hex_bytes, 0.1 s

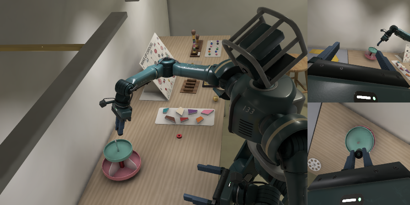R -269 930 1101, -26 95 -15, -47 1 88, 22. L 31 777 644, -90 7 43, 43 0 90, 110. Base. Camera 1171, -7 59 81, 99 12 0

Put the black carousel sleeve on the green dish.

8147FC807800800800FFB800800800800800800000800800800
